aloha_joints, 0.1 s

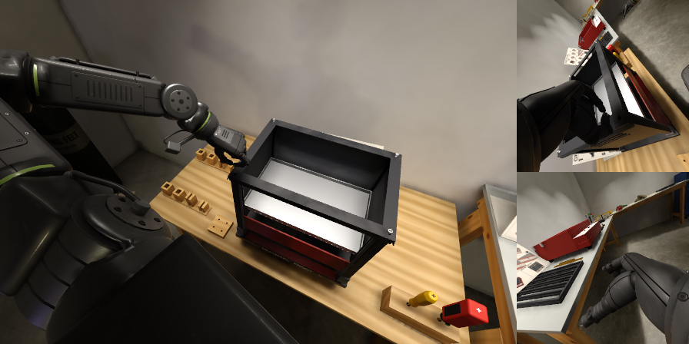R joints -25 6 37 100 14 -13 79, 360 -520 238, 90 5 -43, 5 -100 0, 81, tips 13 -10 103, 18 85 105, 3 89 105, -11 90 102, -24 87 86. L joints 32 113 -50 130 127 -33 -64, 354 344 455, 17 6 -98, -47 88 -2, 1, tips 14 -29 90, 16 -47 91, 5 -38 55, -8 -36 49, -18 -34 44. Torso joints 830. Base. Head 41 49. Camera 110 52 857, 50 43 -75, 66 -75 0
[0.559, 1.979, -0.870, 2.262, 2.224, -0.582, -1.121, 0.02, 0.014, -0.029, 0.090, 0.016, -0.047, 0.091, 0.005, -0.038, 0.055, -0.008, -0.036, 0.049, -0.018, -0.034, 0.044, -0.432, 0.096, 0.653, 1.745, 0.248, -0.229, 1.380, 1.00, 0.013, -0.010, 0.103, 0.018, 0.085, 0.105, 0.003, 0.089, 0.105, -0.011, 0.090, 0.102, -0.024, 0.087, 0.086, 0.830, 0.000, 0.000, 0.000, 0.719, 0.851]

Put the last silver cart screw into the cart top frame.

[0.545, 1.961, -0.885, 2.266, 2.204, -0.560, -1.123, 0.00, 0.015, -0.033, 0.088, 0.017, -0.043, 0.089, 0.005, -0.038, 0.055, -0.008, -0.036, 0.049, -0.018, -0.034, 0.045, -0.432, 0.097, 0.652, 1.745, 0.249, -0.229, 1.380, 1.00, 0.013, -0.011, 0.103, 0.017, 0.089, 0.104, 0.003, 0.090, 0.106, -0.010, 0.090, 0.103, -0.024, 0.088, 0.086, 0.830, 0.000, 0.000, 0.000, 0.717, 0.851]
